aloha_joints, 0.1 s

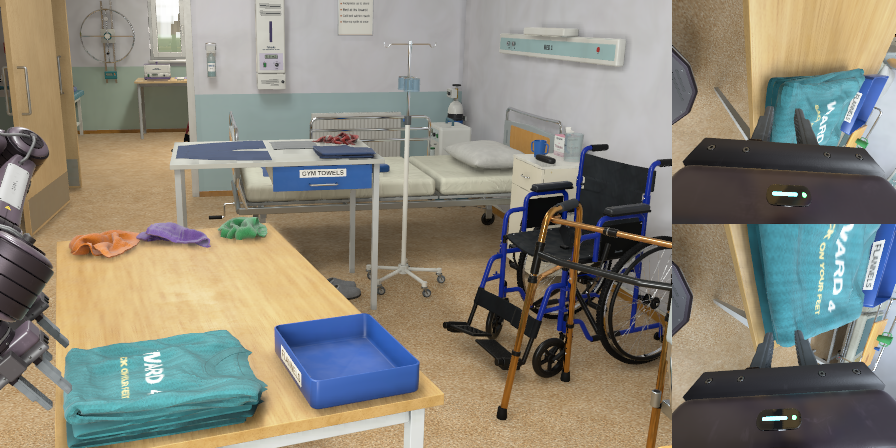R joints 60 32 -110 122 -75 -78 -87, 340 -101 930, 61 -2 -80, 80 -2 61, 30. L joints 67 30 -117 123 -63 -75 84, 346 87 930, 61 -2 -80, 80 -3 61, 29. Torso joints 870. Base. Camera 353 -1294 1530, 37 89 -27, 93 -38 0
[1.166, 0.521, -2.038, 2.143, -1.098, -1.304, 1.474, 0.27, 1.042, 0.553, -1.917, 2.136, -1.310, -1.364, -1.519, 0.27, 0.870, 0.000, 0.000, 0.000]

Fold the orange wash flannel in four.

[1.107, 0.577, -1.818, 2.178, -1.348, -1.131, 1.534, 0.27, 1.158, 0.539, -1.883, 2.188, -1.450, -1.113, -1.387, 0.27, 0.870, 0.000, 0.000, 0.000]
